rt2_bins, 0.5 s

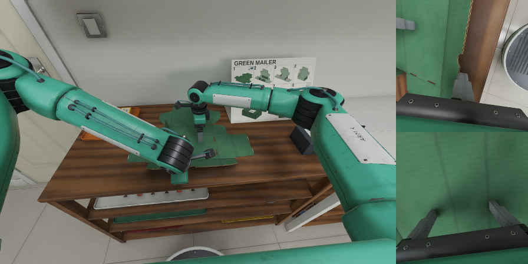R 653 -53 15, 0 0 -100, 100 0 0, 109. L 429 27 42, 36 -1 -93, -93 1 -36, 0. Base. Head -5 45. Camera 134 -6 527, 71 -6 -71, -8 -100 0

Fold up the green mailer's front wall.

0 128 128 128 128 128 128 0 162 127 143 128 121 127 255 128 128 128 128 128
